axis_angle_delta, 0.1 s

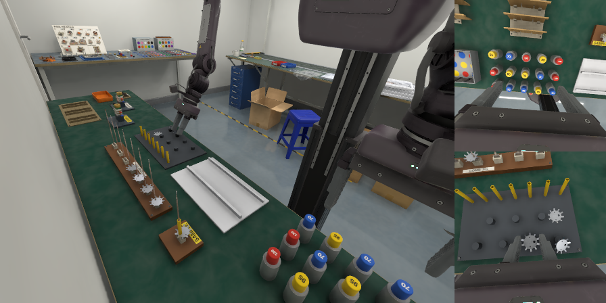R 315 -464 31, 52 0 -85, -1 -100 0, 35. L 406 238 216, 0 0 -100, 0 -100 0, 110. Base. Camera 673 229 430, -57 -61 -54, -75 65 6

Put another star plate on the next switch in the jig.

right position: 1.6 0.7 2.7; rotation: 0.63 -0.75 0.22 0.1; gripper: 2.2
left position: 0.0 0.0 0.0
base: 0.0 0.0 0.0
